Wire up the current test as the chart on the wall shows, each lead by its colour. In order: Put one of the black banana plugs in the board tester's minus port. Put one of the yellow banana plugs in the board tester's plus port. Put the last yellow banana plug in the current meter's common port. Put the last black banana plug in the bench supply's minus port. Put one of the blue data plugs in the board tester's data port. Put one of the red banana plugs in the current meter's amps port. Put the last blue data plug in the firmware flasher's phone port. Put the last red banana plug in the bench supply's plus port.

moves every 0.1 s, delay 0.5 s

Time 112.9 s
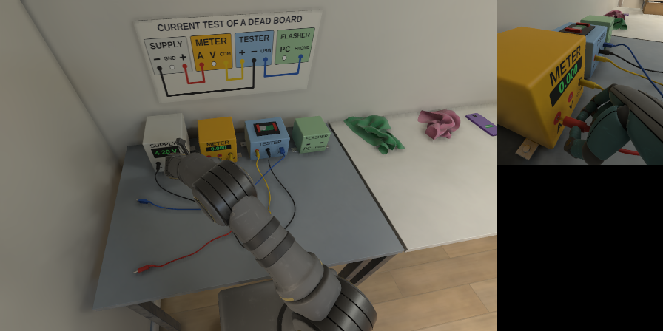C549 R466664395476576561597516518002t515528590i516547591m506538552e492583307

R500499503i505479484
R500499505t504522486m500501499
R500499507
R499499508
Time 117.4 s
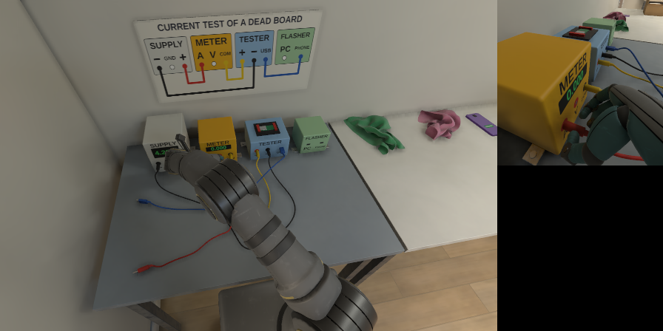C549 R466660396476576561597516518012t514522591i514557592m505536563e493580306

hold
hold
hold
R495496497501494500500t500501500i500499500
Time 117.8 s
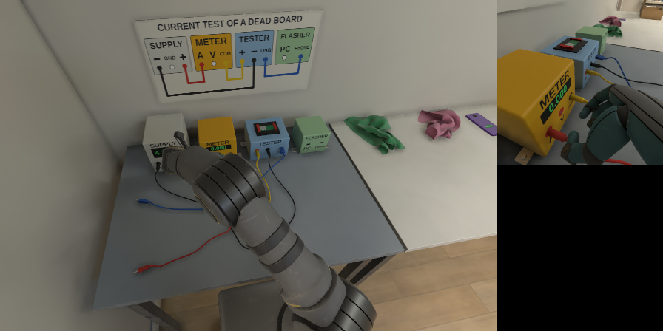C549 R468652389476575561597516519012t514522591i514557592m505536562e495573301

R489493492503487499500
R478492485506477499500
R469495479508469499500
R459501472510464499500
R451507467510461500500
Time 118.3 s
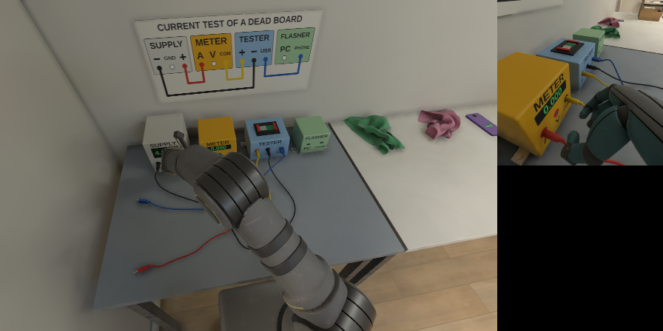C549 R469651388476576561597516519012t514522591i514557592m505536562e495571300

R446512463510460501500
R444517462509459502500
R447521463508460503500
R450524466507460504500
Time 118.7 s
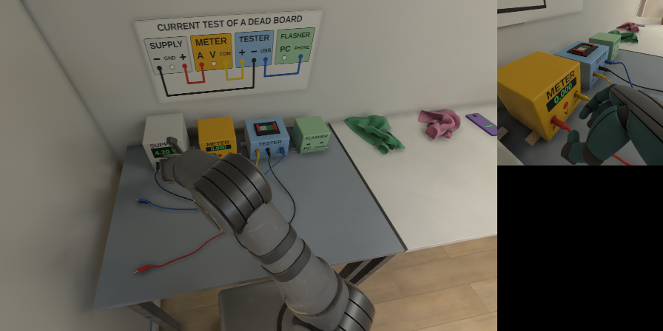C549 R461649383461572558589512544011t515522591i514557592m505536562e495566293

R456525471506463505500
R462525476505466506500
R472522483504474506500
R482518489502483505500
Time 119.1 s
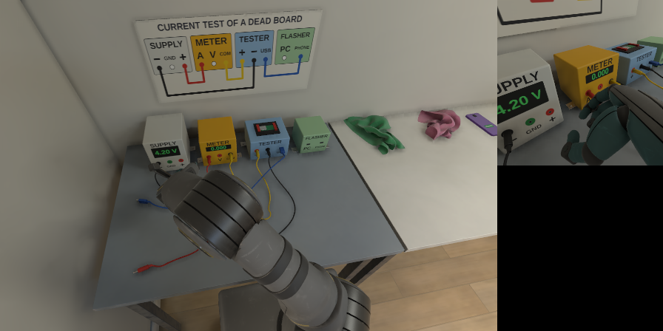C549 R442652371438565543560505579011t515522591i514557592m505536562e491567286

R491511495
hold
hold
hold
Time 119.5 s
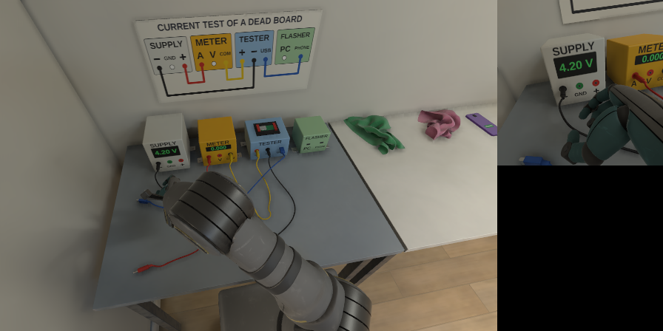C549 R428661361423560519524501597011t515522591i514556592m505536562e490572293

hold
hold
hold
R500498501
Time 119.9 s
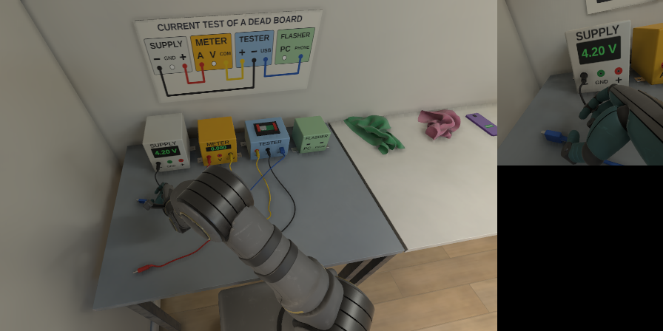C549 R424665358419558511514500599011t515522591i514557592m505536562e490574297

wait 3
R494500502
R487502502
R479508503501499500500
R476513503
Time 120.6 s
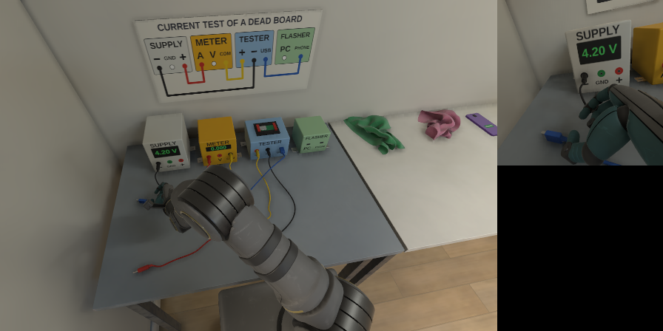C549 R424664359419558511514500599011t515522591i514557592m505536562e490574297

R479518503
R485519502t500502500i500497500
R492516501t500504500i501495500
R497512501t500504500i501495500
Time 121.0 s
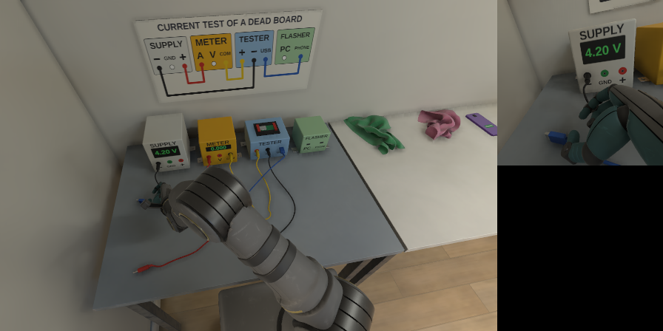C549 R420665359419557511514500599011t515522591i514557592m505536562e488576297

R499507500t500503500i501495500
Rt500502500i500495500
Rt500502500i500495500
Rt500502500i500495500
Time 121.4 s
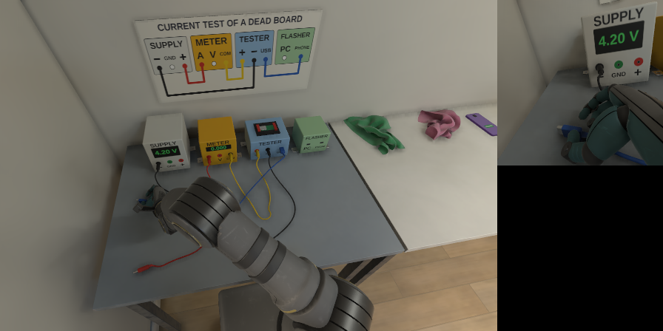C549 R414671360419558511513499599009t515524591i515554592m505536562e484583297

R501500501t500502500i501495500
Rt500499499i500499499
Rt500502498i501497497m500501500
Rt500505497i501495496m500500498
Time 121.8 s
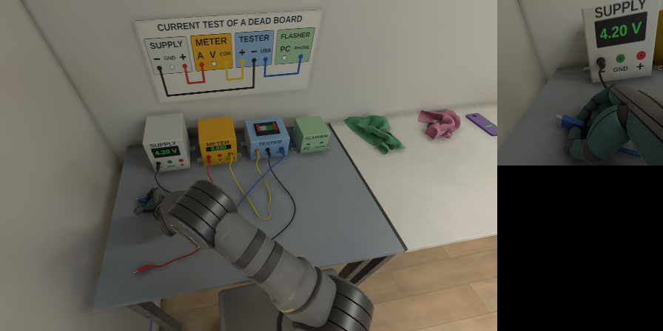C549 R414673360419557511513499599002t515527591i515549592m505536562e484585298

Rt501512494i502489493m500500497
Rt502518489i503484488
R501496500t503522486i504481485m500500497
R501491500t503523485i504480484
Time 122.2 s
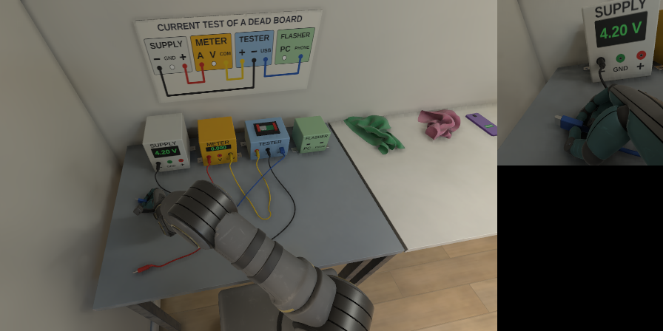C549 R414673360419558511513499599001t515527590i516547592m505536562e484585298

R501482500i504479484m501500497
R501470500
R501461500i505479482m500500497
R500458500
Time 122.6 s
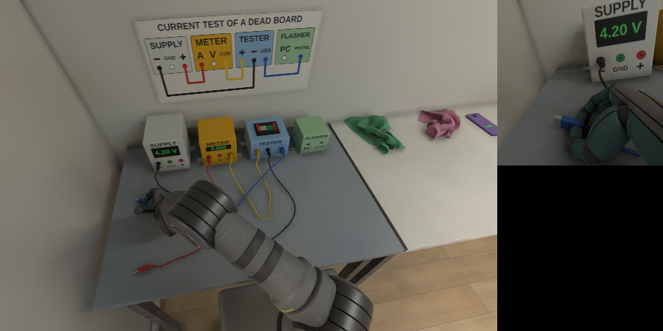C549 R414673360419557511513499599000t515529590i516546591m505536559e484585298

R501466500
R501479500t504523484m500501498
hold
hold
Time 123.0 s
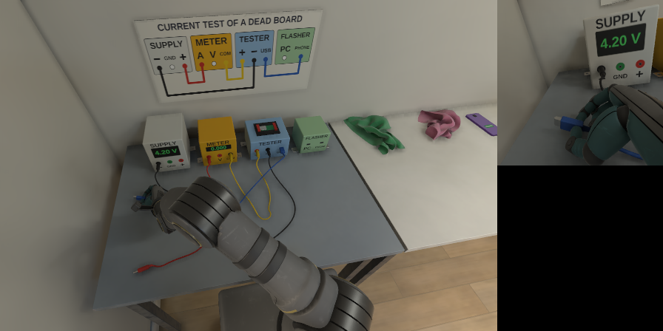C549 R414665360419557511513499599000t514529591i516546592m506536556e486579296

hold
hold
B499497500
B498490500
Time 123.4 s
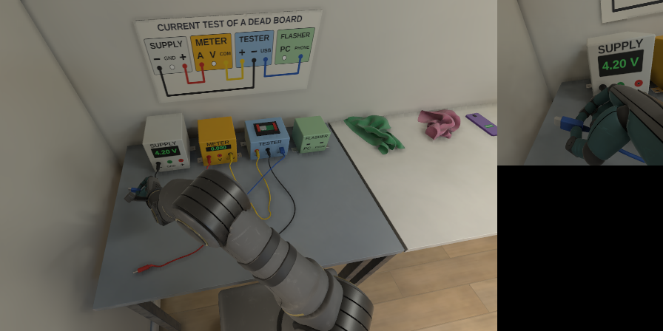C549 R414657360419558511513499599000t514529591i516546592m505537553e489573294

B496478500
B494466500
B492455500
B490447500
B488441500
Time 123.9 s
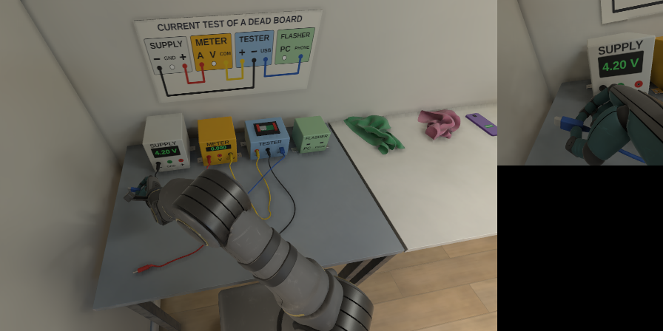C549 R414657360419558511513499599000t514529591i516546592m505537553e489573294

B488437500
B488435500
B488436500
B488438500
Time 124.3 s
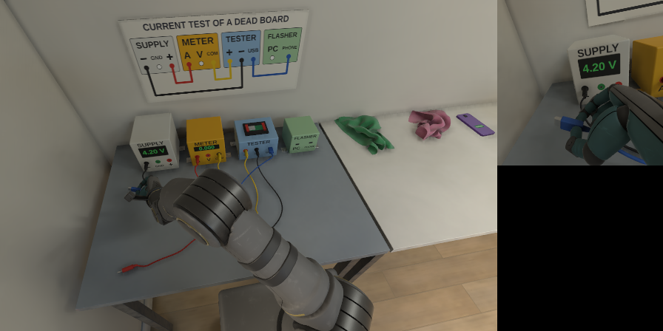C549 R415656360419557511513499599000t514529591i516546592m505537553e493573294

B489443501
B490450501
B492458500
B494468500
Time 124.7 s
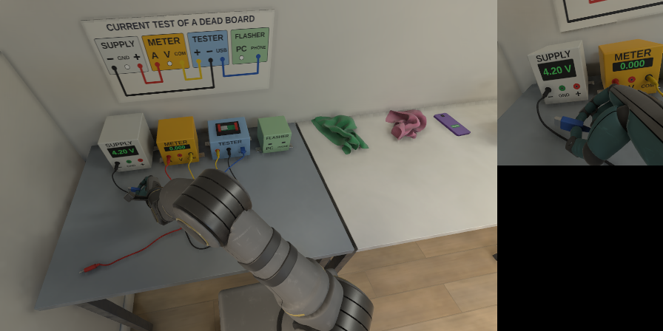C549 R414656360419557511513499599000t514529591i516546592m505537553e492573294

B496480500
hold
hold
Rt505523484
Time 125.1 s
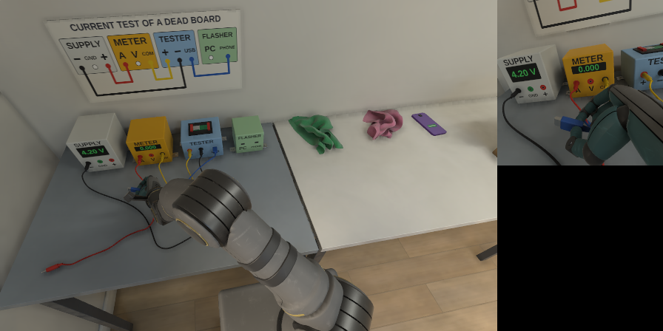C549 R414656360419557511513499599000t514529591i516546592m505537553e490573294

hold
hold
hold
hold
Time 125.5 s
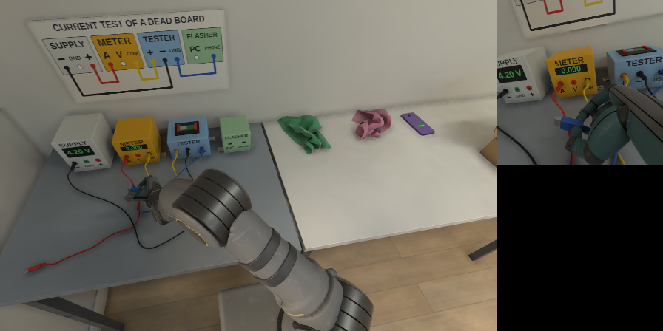C549 R414656360419557511513499599000t514529591i516546592m505537553e488573294

R507492503497503500500
R515485506492506500500
R528480510485512501500
R540481514478518501500
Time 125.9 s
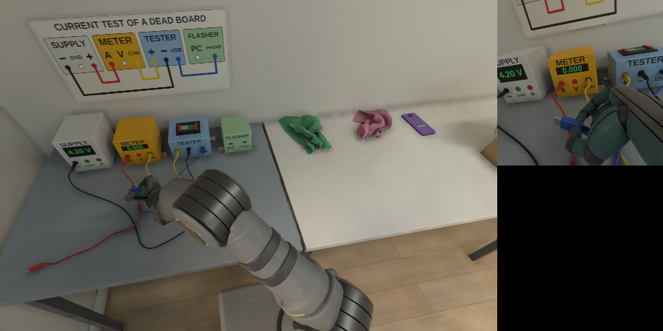C549 R414657360419557511513499599000t514529591i516546592m505537553e489573294

R550484518473522502500
R557488520470524504500
R563492521468524507500
R567496523468524509500
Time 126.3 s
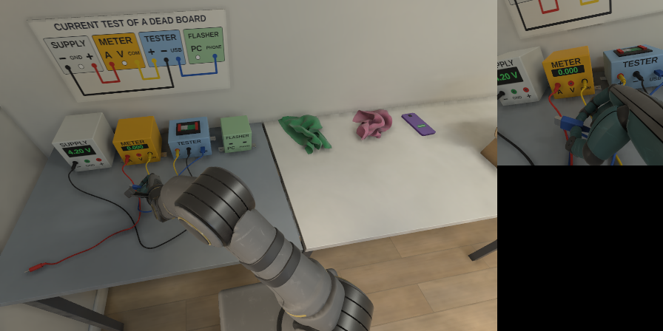C549 R418653361419558512519507598000t514529591i516546592m505537553e492570293

R570500525469524511500
R571503526470523512500
R571506528471522514500
R570508530472522517500
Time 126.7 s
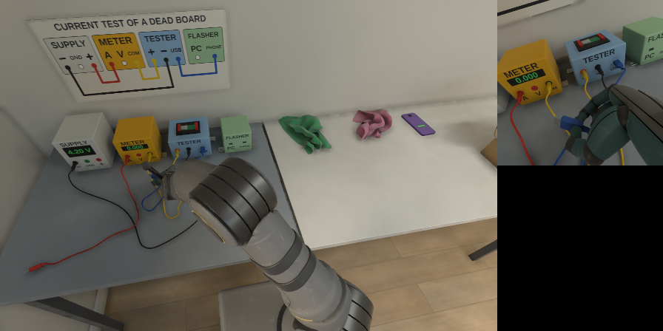C549 R435649367420559513541537583000t514529591i516546592m505537553e499562291

R568511532474522519500
R566513534475521522500
R562515537477521524500
R557517539479521526500
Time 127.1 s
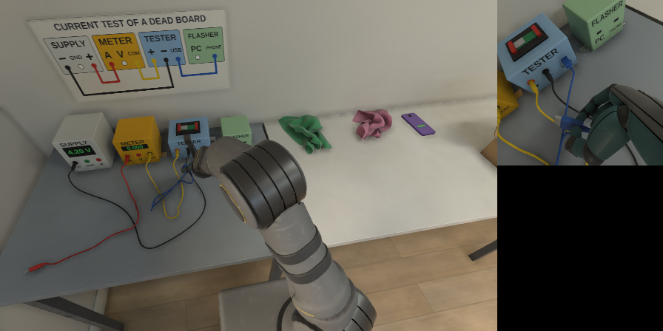C549 R458649376416553516552568551000t514529591i516546592m505537553e508559296

R550518541481521528500
R543519541484520529500
R533518539488517525500
R525516535492513520500
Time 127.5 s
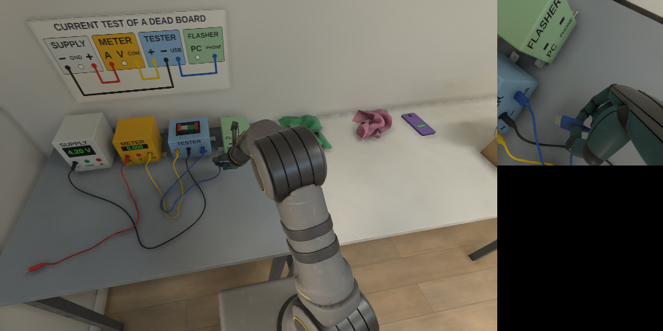C549 R479653387411538524542589516000t515529591i516546592m505537553e517564308

R516513529496508512500
R510511523
R504507516
R502504511500501501500
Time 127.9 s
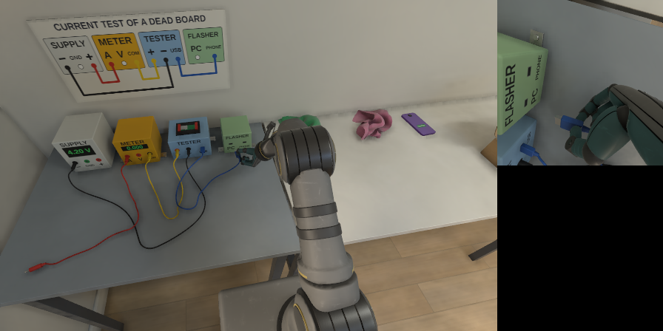C549 R494658401409516539513599491000t515529591i516546592m505537553e527576321

R500501507
R500500503
hold
hold
